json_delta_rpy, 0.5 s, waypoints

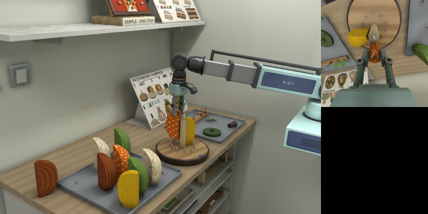R 602 308 195, 0 0 -100, 23 97 0, 30. Base. Camera -81 1462 661, 53 -79 -32, -82 -56 2

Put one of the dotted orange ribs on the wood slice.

{"arm": {"position": {"x": -0.6, "y": 0.6, "z": -6.4}, "rotation": {"roll": -0.4, "pitch": 0.3, "yaw": 0.5}, "grip": 0.00}, "base": {"forward": -0.2, "left": 0.0, "turn_left": 0.0}}
